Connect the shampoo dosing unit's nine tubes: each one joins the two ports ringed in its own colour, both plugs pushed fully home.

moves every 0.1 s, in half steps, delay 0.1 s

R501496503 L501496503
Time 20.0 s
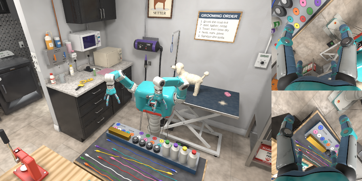C529 R447689541500600500590500457126t500427623i572500623m500572623r428500623e459660608 L541685510500600501409500542126t500573623i573500623m500427623r427500623e597654552

R501492503e491502499 L501492503
R502482504e477504499 L502482504e507496486
R502468504e472498496 L502470504e513492477
R502456501499500502500e477490492 L502458501e507482478
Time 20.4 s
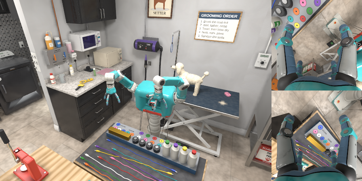C529 R448685542500600500590500457126t500427623i572500623m500572623r428500623e455660608 L541682511500600501409500542126t500573623i573500623m500427623r427500623e598653549

R502448501e487484487 L502448501e501476484
R501444503e498480484 L501444503e496474488
R501446503e503474488 L501448503e497472491
R502454501e503466495 L502456501e500468493
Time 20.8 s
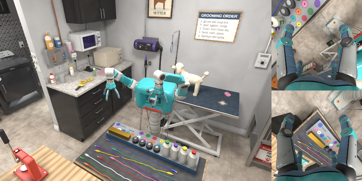C529 R447674542500600499590500457126t500427623i572500623m500572623r428500623e454655605 L541670511500600501409500542126t500573623i573500623m500427623r427500623e597647546

R502456501e508460498 L502456501e499468494
R502454501e508458498 L501454503e499468494
R502454501e508458498 L499454502e497468493
R502456501e508458498 L500454500e496468495
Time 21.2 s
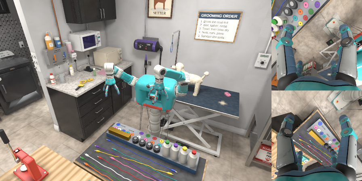C529 R447664542500600500590500457126t500427623i572500623m500572623r428500623e456646604 L541661511500600501409500542126t500573623i573500623m500427623r427500623e597639545

R500456500e506460499 L500456500e499468494
R499458502e503460499 L501458503e502466494
R501458503e506460499 L502458501e500468493
R502460501e502462501 L502462501e501470491
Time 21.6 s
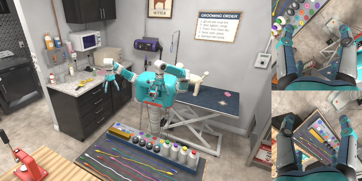C529 R447655542500600500590500457126t500427623i572500623m500572623r428500623e458637604 L541651511500600501409500542126t500573623i573500623m500427623r427500623e596632544

R502470501e491464506 L501474503e507472490
Re491478506 L501484503e506482494
L500494500e501496498
hold
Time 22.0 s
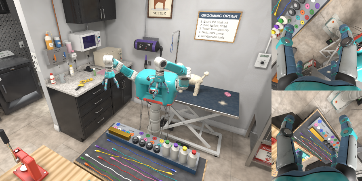C529 R447652541499600500590500457126t500427623i572500623m500572623r428500623e456632605 L541648510500600501409500542126t500573623i573500623m500427623r427500623e597628542

hold
hold
R497502515498506503500t500502500i499500500m500499500r501500500 L498502511497504501500t500498500i498500500m500502500r502500500
R493510529496514507500t500510500i490500500m500490500r510500500 L492512516493510500500t500490500i490500500m500510500r510500500e521492502
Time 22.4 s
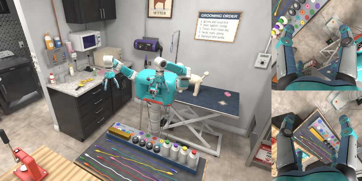C529 R447653542498600499589501455126t500428623i572500623m500572623r428500623e454632607 L541649511500600500410500543126t500572623i572500623m500428623r428500623e598628542

R488520544493522510500t500512500i488500500m500488500r512500500 L486522524489514502500t500488500i488500500m500512500r512500500e528488504
R486528558493530514500t500511500i489500500m500489500r511500500 L484528532486518503500t500489500i489500500m500511500r511500500e529490503
R484536568492536516500t500508499i490500499m500490499r510500499 L481536536484522502500t500492500i489500500m500511500r511500500e530496498
R482540574491540518500t500506500i489500500m500489500r511500500 L477542538482526502500t500494500i489500500m500511500r511500500
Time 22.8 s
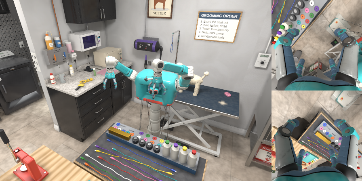C529 R443659553487599495577507437104t500441623i559500624m500559624r441500624e441628624 L537656516498599490417504555104t500559623i559500623m500441623r441500623e604626543

R480544578495542516500t500505500i489500500m500489500r511500500 L476546540482528502500t500495500i489500500m500511500r511500500
R481544576496544514500t500505500i488500500m500488500r512500500 L476544540481526504500t500495500i489500500m500511500r511500500
R480542573500546512500t500506500i489500500m500489500r511500500 L475544538481526504500t500494500i489500500m500511500r511500500
R479542572503546507500t500507500i489500500m500489500r511500500 L476544540482528502500t500493500i489500500m500511500r511500500
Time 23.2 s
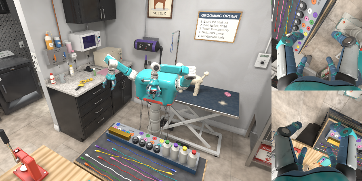C529 R439669570475597498551511415084t500448623i545500623m500545623r455500623e433629640 L532667525492597476430511570085t500552624i546500624m500454624r454500624e607626542

R478542574507546504500t500508500i488500500m500488500r512500500 L477542538483526503500t500492500i488500500m500512500r512500500
R478542574511546505500t500509500i488500500m500488500r512500500 L477540535483524503500t500491500i488500500m500512500r512500500
R479542572517544504500t500509500i488500500m500488500r512500500e487510530 L480536530484522502500t500491500i489500500m500511500r511500500
R479544572521542502500t500512500i487500500m500487500r513500500 L484532528487520501500t500489500i494500500m500506500r506500500
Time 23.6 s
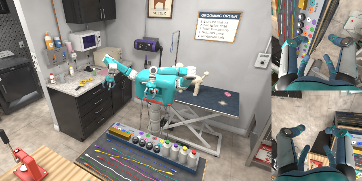C529 R433680586474595515518520404061t500458623i532500624m500532624r468500624e429632648 L526676532485593466444520580061t500542624i533500624m500467624r467500624e606627541

R478542569521540502500t500512500i494500500m500494500r506500500 L486526524489516502500t500488500i496500500m500504500r504500500
R477542568523538501500t500512500i494500500m500494500r506500500 L488522521492512502500t500496499i494500498m500506498r506500498
R478536562522534500500t500510499i498500499m500498499r502500499 L492514516493510500500t500486495i478500491m500522491r522500491
R484532554521530502500t500508497i485500494m500485494r515500494 L493508510494508501500t500496499i496500499m500504499r504500499
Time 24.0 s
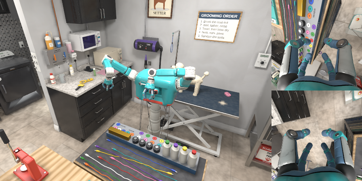C529 R429689602481591537490536407039t500472623i525500623m500525623r475500623e425637653 L524681536481590462452525584042t500531622i524500622m500476622r476500622e605627541

R488526544518524502500t500502500i498500500m500498500r502500500 L497504505t500486496i486500494m500514494r514500494
R489520538515518503500t500505498i492500497m500492497r508500497 L501500503t500502502i511500504m500489504r489500504
R491514528512514500500t500516493i480500489m500480489r520500489 Lt500503502i510500503m500490503r490500503
R494510520507510500500t500501501i502500501m500502501r498500501
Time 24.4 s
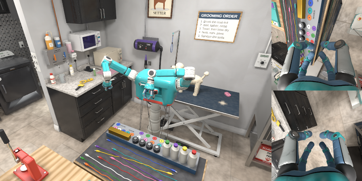C529 R426694610487586550476546414020t500480620i514500619m500514619r486500619e423640655 L523682537479590461453526585035t500526622i522500621m500478622r478500622e604628541

R497504512t500506498i492500497m500492497r508500497
Rt500492504i515500506m500514506r485500506
R502496501500500500500i511500504r489500504
Rt500494503
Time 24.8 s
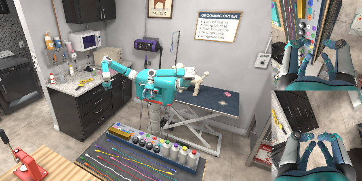C529 R426695612488585551474547416024t500480622i517500621m500517621r483500621e423640655 L523682537479590461453526585043t500528623i528500623m500472623r472500623e605628541

hold
hold
hold
R502496501 L502496504
hold
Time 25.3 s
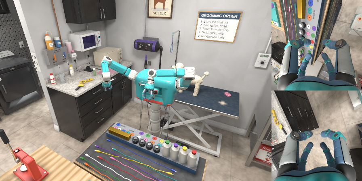C529 R426695611488585551474547416032t500477623i523500623m500522623r477500623e423640655 L523682537479590461453526585043t500528623i528500623m500472623r472500623e605628541

R501496503
hold
hold
B500500502
B502500507
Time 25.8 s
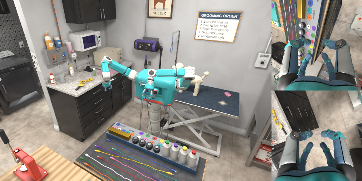C529 R426695612488585551474547416032t500477623i523500623m500522623r477500623e423640656 L523682537479590461453526585043t500528623i528500623m500472623r472500623e605627541

B504500516
B506500526
R503498499 L502496501 B508501534
B509502540
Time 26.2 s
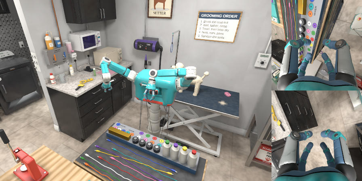C529 R426695601484585550480547414032t500477623i523500623m500522623r477500623e420640644 L529682533482590460448526581043t500528623i528500623m500472623r472500623e609627543

R499498497 L501498498 B511504547
B514505553
B515506554
R501498498 B516508555
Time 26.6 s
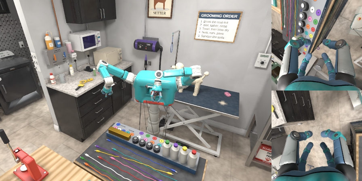C529 R432695572475585547496547412032t500477623i523500623m500522623r477500623e418640614 L545682525490590457434526570043t500528623i528500623m500472623r472500623e622627549

R500498500 L500498500 B517510557
B519512558
B520514558
B521516560
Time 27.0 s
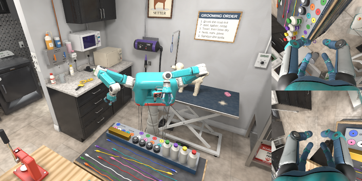C529 R445695538465585540517547413032t500477623i523500623m500522623r477500623e422640575 L566682518500590456419526553043t500528623i528500623m500472623r472500623e636627560

R500498500 L502498501 B522518560
B523520559
R503498499 B523522558
B522524557
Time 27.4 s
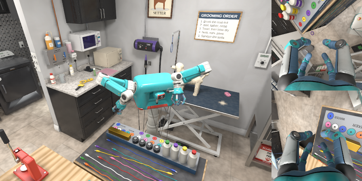C529 R468695505457585530537547420032t500477623i523500623m500522623r477500623e437640536 L590682515510590457409526532043t500528623i528500623m500472623r472500623e648628572

B521526554
B520528550
B519530545
R499498502 B517532540
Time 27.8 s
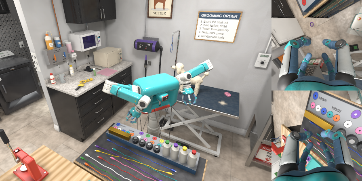C529 R494695480451585520553547430032t500477623i523500623m500522623r477500623e457640503 L612682516520590461404526512043t500528623i528500623m500472623r472500623e656628585

L500498500 B514534534
B512535527
B510537519
B508539512
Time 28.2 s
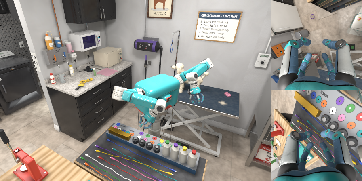C529 R516695466449585512563547439032t500477623i523500623m500522623r477500623e475640484 L626682520525590464403526497043t500528623i528500623m500472623r472500623e660628594

R499498502 B506540505
L497496501 B503541496
B500542487
R492496504
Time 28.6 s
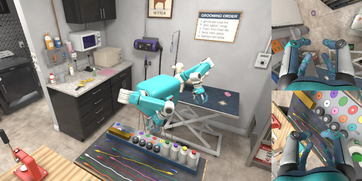C529 R522695462448585511565547441032t500477623i523500623m500522623r477500623e481640479 L631682519526590465404526494043t500528623i528500623m500472623r472500623e661628595

hold
hold
hold
hold
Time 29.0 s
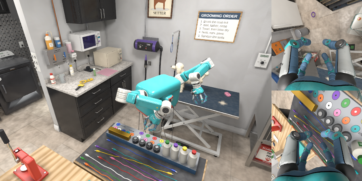C529 R519695464449585511564547440032t500477623i523500623m500522623r477500623e479640480 L629682518526590464404526495043t500528623i528500623m500472623r472500623e661627593

hold
hold
R497498501 L497498501 B500500500
R483502496503500495500 L488498492498502499500
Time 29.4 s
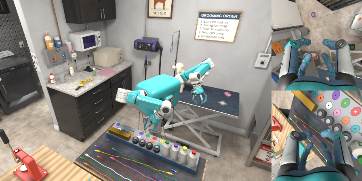C529 R518695464449585512564547439032t500477623i523500623m500522623r477500623e478640480 L629682517526590464403526496043t500528623i528500623m500472623r472500623e661627592

R466510487507500490500 L474498481498506496500
R446516481509500482500 L456498476497510493500
R426518478513498477500 L443496470494512491500
R412524471515500474500 L432498455494514491500
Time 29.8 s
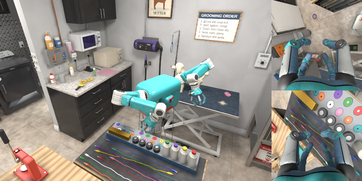C529 R508698459459590518570543443032t500477623i523500623m500522623r477500623e466647483 L621682512527588460405530501043t500528623i528500623m500472623r472500623e655627586

R408528466518502473500 L429500444494516491500
R406528464519504472500 L428500446494516491500
R405528466516508475500 L431498452492516490500e438500459
R403528470512518489500 L438498459493514493500e444502468
